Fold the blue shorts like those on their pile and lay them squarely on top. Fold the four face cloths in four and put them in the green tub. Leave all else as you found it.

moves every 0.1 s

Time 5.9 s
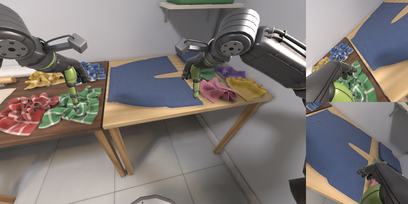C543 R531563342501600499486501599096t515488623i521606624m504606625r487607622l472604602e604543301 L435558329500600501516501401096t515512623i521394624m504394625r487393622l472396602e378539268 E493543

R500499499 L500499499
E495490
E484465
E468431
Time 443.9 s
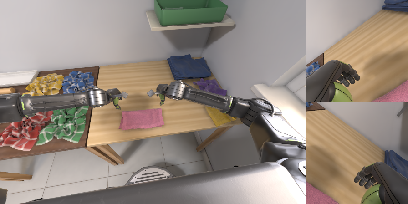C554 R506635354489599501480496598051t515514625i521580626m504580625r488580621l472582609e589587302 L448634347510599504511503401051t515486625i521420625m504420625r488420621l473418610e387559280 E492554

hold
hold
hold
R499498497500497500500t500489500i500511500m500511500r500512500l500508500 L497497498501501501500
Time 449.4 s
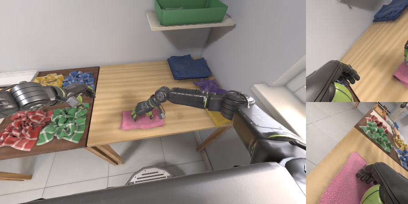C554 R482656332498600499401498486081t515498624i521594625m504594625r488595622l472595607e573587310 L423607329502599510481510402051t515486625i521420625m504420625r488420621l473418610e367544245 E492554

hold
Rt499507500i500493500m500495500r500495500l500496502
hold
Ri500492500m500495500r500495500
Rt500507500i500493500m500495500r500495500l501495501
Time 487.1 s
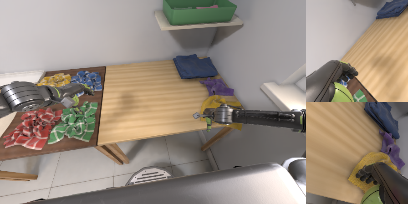C553 R573654327514598483511516598080t515499624i521594626m504594625r488595621l473595607e621562280 L421604326502599510481510402081t515501625i521406625m504406625r488405621l472404607e366544241 E492554

R472501499499501502500e488508519 L498496496l500500501
R472501499499501502500 L498496496
R472501499499501501500 L497496496
R472501499498501501500 L496496496
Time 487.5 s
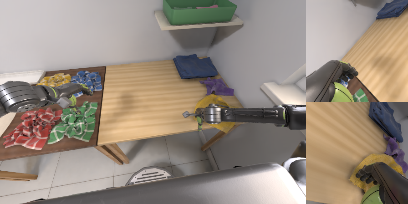C553 R561654328512598483513516598080t515499624i521594625m504594625r488595621l473595607e616566288 L420602325502599510481510402081t515501625i521406625m504406625r488405621l473406607e365544239 E492554

R472501499498501501500 L496496495
R472501499499501501500 L497496495
R473501499499501501500i501499500 L497495495
R473501499499501501500e482508517 L496495495
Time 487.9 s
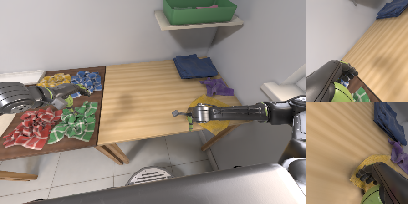C553 R549654328510598482515516598080t515499624i521594625m504594625r488595621l473595607e609571295 L419601323502599510481510402081t515501625i521406625m504406625r488405621l473406607e365544236 E492554

R473501499499501502500e481507517 L496495495
R473501500 L496496495
R473501501499501501500i501500500 L497496495
R473501501499501501500m500501500 L497495496
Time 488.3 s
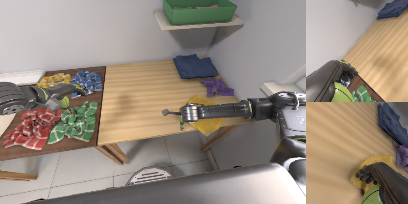C553 R537654328508598482517516597080t515499624i521594625m504594625r488595621l473595607e601574301 L417600321502599510481510402081t515501625i521406625m504406625r488405621l473406607e365544233 E492554

R473501501 L497496496
R474501502499500501500 L497496495
R474501503499500502500 L498495495
R474501504e478504512 L498495495
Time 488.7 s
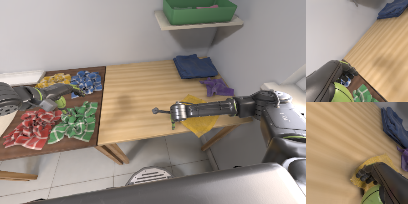C553 R526654330507598482517516597080t515499624i521594625m504594625r488595621l473595607e592578306 L415598319502599510481510402081t515501625i521406625m504406625r488405621l473406607e365545230 E492554

R474501504 L497495495
R474501505499500501500 L497496495
R474501506499500502500 L498496495
R474501506 L498495495
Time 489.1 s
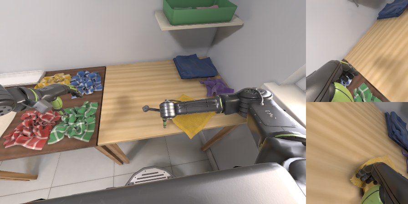C553 R514654332505598482518517597080t515499624i521594625m504594625r488595621l473595607e582580310 L414597317502599510481510402081t515501625i521406625m504406625r488405621l473406607e365546227 E492554

R474501507500499501500 L498495496
R474501507500499502500 L498495496
R475501508e478501507 L499495496
R476501508m499501500 L499496495
